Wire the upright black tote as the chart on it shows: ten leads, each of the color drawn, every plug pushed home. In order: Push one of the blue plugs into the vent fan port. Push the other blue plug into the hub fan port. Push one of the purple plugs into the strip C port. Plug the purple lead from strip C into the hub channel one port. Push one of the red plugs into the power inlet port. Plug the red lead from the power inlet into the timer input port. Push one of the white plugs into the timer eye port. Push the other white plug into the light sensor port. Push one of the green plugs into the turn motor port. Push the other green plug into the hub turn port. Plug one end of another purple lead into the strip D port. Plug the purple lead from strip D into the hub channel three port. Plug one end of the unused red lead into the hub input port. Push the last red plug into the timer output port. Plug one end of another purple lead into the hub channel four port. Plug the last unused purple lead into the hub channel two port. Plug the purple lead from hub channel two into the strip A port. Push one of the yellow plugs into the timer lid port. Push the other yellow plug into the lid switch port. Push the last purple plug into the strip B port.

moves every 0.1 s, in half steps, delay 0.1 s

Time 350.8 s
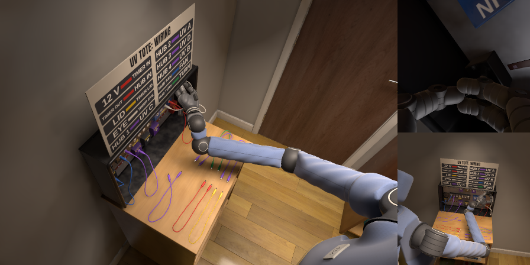C552 R493715494471494595428436474000t500490660i515500659m485502660e622746407

R487494483493480514500e546498509
R486494487493480514500t500510494i500497498m500495497e548498509
R486494487493480514500e548498509
R487496489493480514500t500511493e545498507
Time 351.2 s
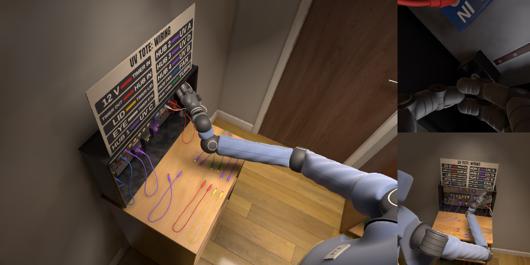C552 R492714491459495591439427469000t500489660i515500659m485502660e631747408

R484494496e524496506
R482494502t500512493i500496497m500494496
R481496507500498500500m500493496
R485496506t500513493i500495497
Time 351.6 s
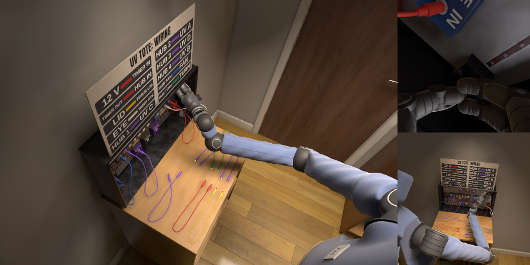C552 R490714490454495589445423467000t500490659i515500658m485503659e636747409

Rt500513493
hold
hold
R486496501e499486513
Re505466530
